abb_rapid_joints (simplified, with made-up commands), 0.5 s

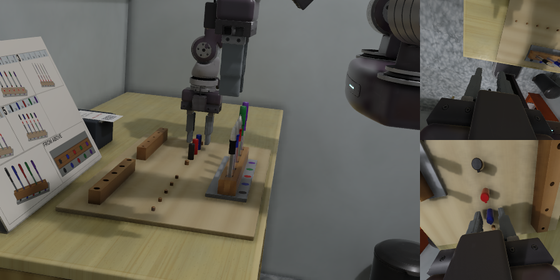R joints 0 45 33 78 0 24 -90, 478 -185 38, 0 0 -100, 100 1 0, 35. L joints 25 -2 34 106 0 41 -24, 347 320 256, 0 0 -100, 1 -100 0, 34. Torso joints 763. Base. Camera 256 1071 369, 15 -96 -25, -98 -17 9
T_ROB_R: MoveAbsJ [-0.4,45.1,33.4,77.7,0.1,23.6,-90.1], v10, fine, tool0;
T_ROB_R: g_MoveTo 34.5;
T_ROB_L: MoveAbsJ [24.7,-1.8,34.1,106.3,-0.1,41.5,-24.3], v10, fine, tool0;
T_ROB_L: g_MoveTo 33.8;
Set_torso [763.3];
Set_base [0.0,0.0,0.0];

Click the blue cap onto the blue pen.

T_ROB_R: MoveAbsJ [-0.4,45.5,33.3,77.4,0.0,23.7,-90.1], v10, fine, tool0;
T_ROB_R: g_MoveTo 0.0;
Set_base [0.1,0.0,0.0];
